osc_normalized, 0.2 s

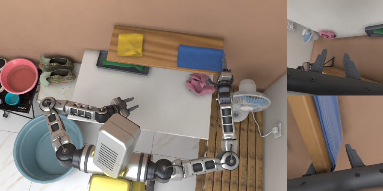R 631 -452 1113, 98 7 -20, 20 2 98, 51. L 389 -20 986, 58 -64 -50, 75 66 3, 40. Base. Camera -19 -168 2320, 32 7 -94, 16 -99 -2

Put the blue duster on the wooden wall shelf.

[0.004, -0.055, 0.023, 0.000, 0.000, 0.000, 0.14, 0.000, 0.000, 0.000, 0.000, 0.000, 0.000, 0.27, 0.000, 0.000, 0.000]
